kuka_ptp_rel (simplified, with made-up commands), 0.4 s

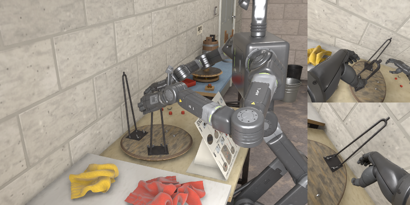R joints 44 54 -64 125 11 -75 65, 466 -220 194, 27 -13 -96, 96 4 26, 57, tips 15 14 125, 21 84 126, 4 88 125, -12 90 122, -27 88 109. L joints 50 62 -53 120 75 -38 71, 448 117 320, -7 -82 -57, -100 2 9, 71, tips 15 -4 124, 21 -90 126, 4 -90 126, -13 -90 122, -27 -92 108. Torso joints 331. Base. Camera 381 1360 818, 5 -93 -37, -100 -4 -4

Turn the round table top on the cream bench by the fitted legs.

R: PTP_REL {A1 7.66, A2 1.74, A3 -4.05, A4 1.27, A5 8.09, A6 7.20, A7 -23.95}
R: GRIP(70.3)
R: SET_thumb({thumb_x 0.3, thumb_y -2.0, thumb_z 0.0})
R: SET_index({index_x 0.0, index_y 2.3, index_z 0.4})
L: PTP_REL {A1 -4.10, A2 -4.40, A3 -1.80, A4 -1.06, A5 -9.33, A6 1.93, A7 3.76}
L: GRIP(70.7)
